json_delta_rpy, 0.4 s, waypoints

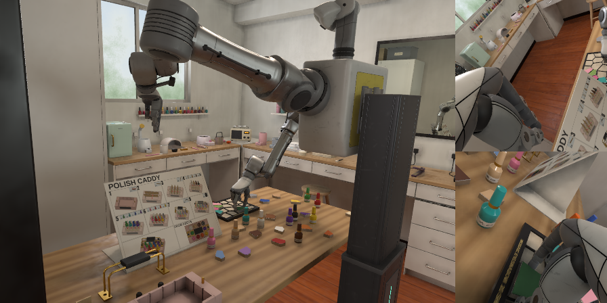R 536 -75 30, 0 3 -100, 4 100 3, 26, tips 14 20 134, 16 77 135, 7 49 68, -11 47 60. L 525 398 450, 2 -2 -100, -75 66 -3, 0, tips 17 -41 133, 20 -54 135, 7 -47 74, -11 -44 65. Base. Camera -398 973 579, 69 -70 -19, -71 -71 3

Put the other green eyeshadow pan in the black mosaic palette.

{"right": {"position": {"x": 0.4, "y": -0.3, "z": -1.8}, "rotation": {"roll": 0.0, "pitch": -0.1, "yaw": 0.0}, "grip": 0.26, "thumb": {"thumb_x": -0.1, "thumb_y": -1.4, "thumb_z": 0.2}, "index": {"index_x": 0.1, "index_y": 1.1, "index_z": 0.0}, "middle": {"middle_x": 0.0, "middle_y": -0.7, "middle_z": 0.5}, "ring": {"ring_x": 0.0, "ring_y": -0.7, "ring_z": 0.3}}, "left": {"position": {"x": 0.0, "y": -0.1, "z": 0.0}, "thumb": {"thumb_x": 1.0, "thumb_y": -3.8, "thumb_z": -0.9}, "index": {"index_x": -0.1, "index_y": -2.8, "index_z": -0.1}, "middle": {"middle_x": 0.0, "middle_y": 0.0, "middle_z": -0.1}, "ring": {"ring_x": 0.0, "ring_y": 0.0, "ring_z": -0.1}}}
